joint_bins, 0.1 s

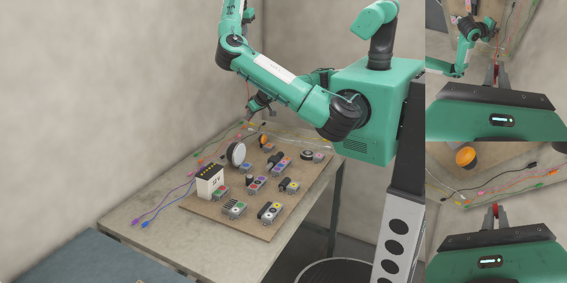R joints 71 25 -78 108 -142 94 -98, 633 -52 1033, 59 -5 -81, 9 100 1, 11. L joints 116 12 -77 64 112 -103 -19, 628 -14 1418, 5 -26 -97, 98 17 0, 11. Torso joints 712. Base. Camera -324 1246 1740, 60 -65 -46, -75 -66 -6

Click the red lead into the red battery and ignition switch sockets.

128 128 128 127 128 128 128 0 128 128 128 127 128 128 127 0 128 113 138 139
